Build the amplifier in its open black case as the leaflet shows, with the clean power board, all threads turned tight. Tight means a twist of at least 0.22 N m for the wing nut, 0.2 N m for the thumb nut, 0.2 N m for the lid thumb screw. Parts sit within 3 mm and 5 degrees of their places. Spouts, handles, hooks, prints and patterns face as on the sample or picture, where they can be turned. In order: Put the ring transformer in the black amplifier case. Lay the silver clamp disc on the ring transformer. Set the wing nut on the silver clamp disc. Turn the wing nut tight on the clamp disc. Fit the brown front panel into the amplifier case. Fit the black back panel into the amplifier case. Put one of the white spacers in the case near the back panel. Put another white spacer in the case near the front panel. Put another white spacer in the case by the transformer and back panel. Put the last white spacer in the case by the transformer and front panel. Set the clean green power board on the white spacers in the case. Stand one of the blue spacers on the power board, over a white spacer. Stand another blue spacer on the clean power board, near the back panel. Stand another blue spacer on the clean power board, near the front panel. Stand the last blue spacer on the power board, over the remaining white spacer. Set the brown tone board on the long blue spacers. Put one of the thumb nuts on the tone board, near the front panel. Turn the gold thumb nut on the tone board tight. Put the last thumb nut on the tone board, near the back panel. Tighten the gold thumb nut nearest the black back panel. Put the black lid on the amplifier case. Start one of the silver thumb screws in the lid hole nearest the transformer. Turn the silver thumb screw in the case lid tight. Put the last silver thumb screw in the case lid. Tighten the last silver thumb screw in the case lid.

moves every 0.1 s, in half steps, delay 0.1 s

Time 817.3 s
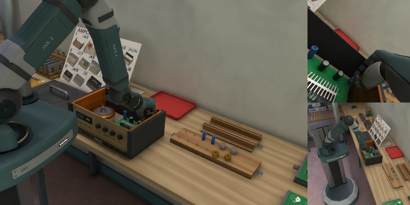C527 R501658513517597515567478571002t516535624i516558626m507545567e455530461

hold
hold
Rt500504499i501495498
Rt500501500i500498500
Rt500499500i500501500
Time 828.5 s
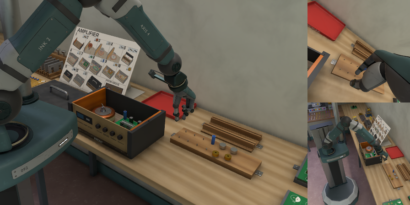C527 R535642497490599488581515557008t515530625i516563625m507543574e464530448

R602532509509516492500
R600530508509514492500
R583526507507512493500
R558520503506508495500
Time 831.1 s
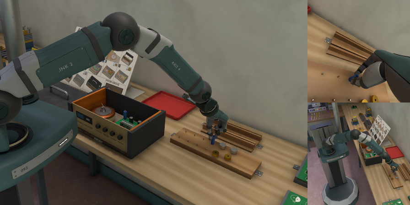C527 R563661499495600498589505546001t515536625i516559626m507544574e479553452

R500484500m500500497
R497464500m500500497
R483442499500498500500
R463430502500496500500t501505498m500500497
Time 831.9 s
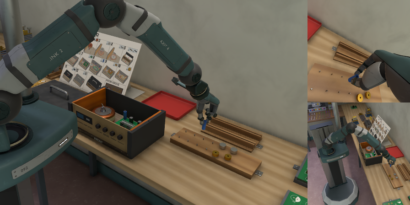C527 R547643501497600498586504551001t515535624i516558626m507544567e466532449

R396458509499488501500
R395462510499488501500
R393472512499486501500
R392484510499486501500
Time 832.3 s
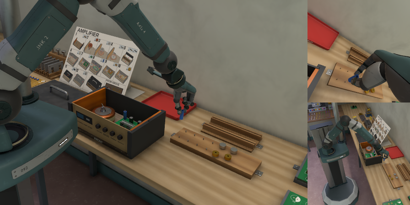C527 R526635502497600497581504558001t515535624i516558626m507544566e452520446

R388494512500484500500
R388498512500484500500
R388500512499482501500
R388502512499482501500
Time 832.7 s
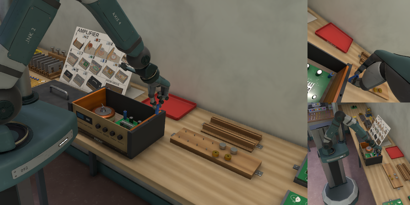C527 R502633504498600497573504568001t515535624i516558626m507544566e440513444

R386502513500480503500
R386500513499478501500
R386500513499478501500
R388504512501476501500
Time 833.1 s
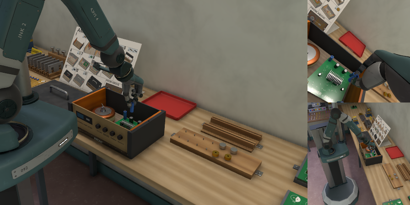C527 R479634506498600496562505578001t515535624i516558626m507544566e431509442

R401520511500478500500
R418536511499482501500
R450544508500490503500
R479538506
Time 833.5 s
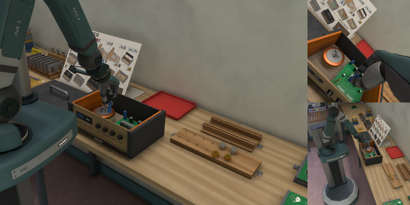C527 R461639508498600495550505586001t515535624i516558626m507544566e428510446

R493524501
hold
R499500501
hold
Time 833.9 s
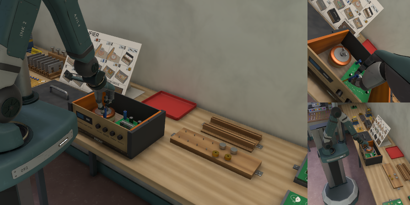C527 R459643508498600496550505587001t515535624i516558626m507544566e429511448

hold
hold
R503508506
R504516510
R503522509499498501500
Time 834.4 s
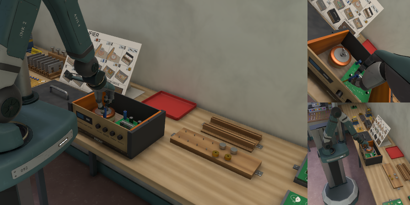C527 R460644509498600496550505587001t515535624i516558626m507544566e430512450

R500520503497498500500
R500518500493500504500
R501514501490500507500
R503514503486500508500
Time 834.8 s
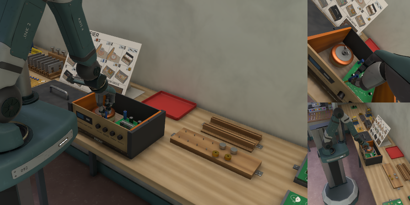C527 R460648510496600492549509587001t515535624i516558626m507544566e432514454

R503512503486500508500
R501512501486500508500
R501514501486500508500
R500522500487500507500
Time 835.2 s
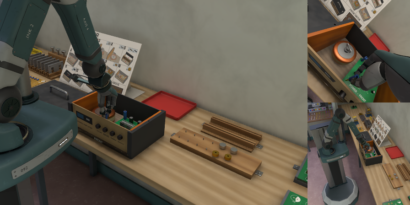C527 R460651510490598481548521585001t515535624i516558625m507544566e434517457

R499528499491500505500
R499530499
R499528499499500501500
R500518500
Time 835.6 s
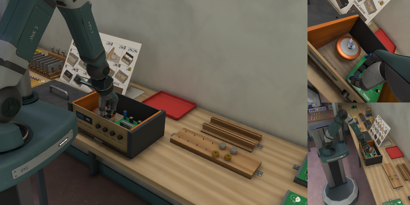C527 R460656510487596476547527584002t515535624i516558625m507544566e436520461

hold
hold
hold
Rt500503499i500498499
Rt500499500i500499500
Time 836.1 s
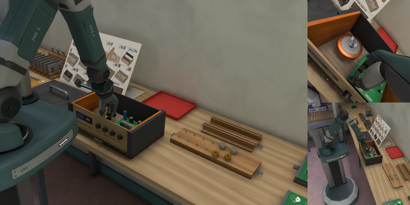C527 R460658510487596476547528584002t515534624i516558625m507544566e437521462

Rt500498500i500502500
Rt500496500i500504500
hold
Rt500498500
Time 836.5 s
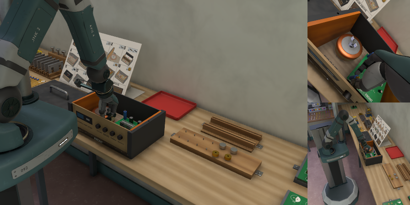C527 R460658510487596476547528584007t515531624i516561625m507544566e437521462

Rm500499503
Rm500498504
R500488497m500498504
R500468497m500499503
R500444500
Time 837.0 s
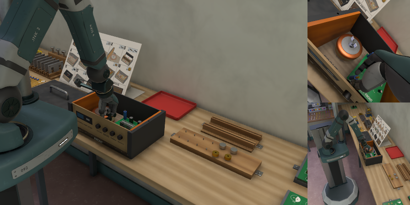C527 R460656510487596476547528584007t515530624i516563625m507542570e436519460

R500420500m500500502
R500420500m500501502
R499440499
R500466500
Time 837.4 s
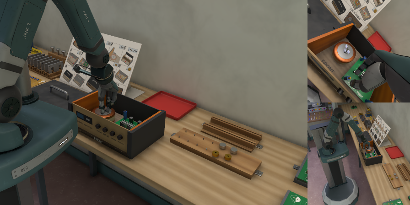C527 R460641510487596476548527584008t515530624i516563625m507542572e430512450

R501486501m499501501
Rm499501501
R500500500
Rm500501501
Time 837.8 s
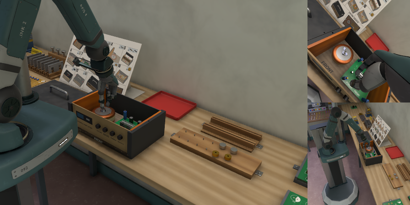C527 R460638510487596476547528584008t515530624i516563625m506543574e429511448

B497500498
B490500492
B478500484
B467501475
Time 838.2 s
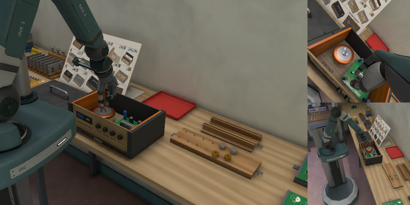C527 R458638510486596476549528583008t515530624i516563625m506544574e426511450

B456501467
B448502462
R500500500 B441502458
B436503454
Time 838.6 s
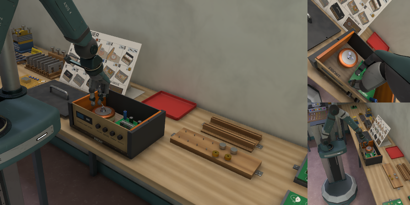C527 R448638514484596478558528577008t515530624i516563625m506544574e410511457

B433503453
B433503453
B435503455
R501500499 B438503456
